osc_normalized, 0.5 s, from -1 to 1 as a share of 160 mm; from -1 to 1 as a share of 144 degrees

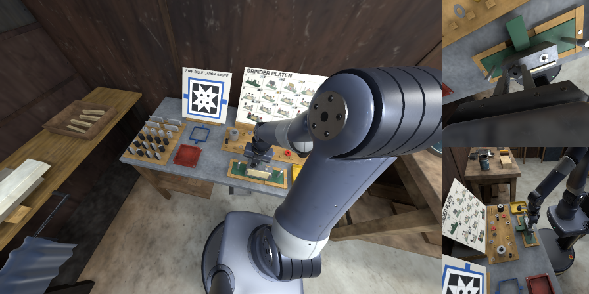R 378 95 98, 0 0 -100, -11 -99 0, 26. Base. Camera 12 170 703, 57 13 -81, 22 -97 0

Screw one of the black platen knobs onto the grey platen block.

[0.000, -0.002, -0.001, 0.000, 0.000, -0.390, 0.66, 0.000, 0.000, 0.000]
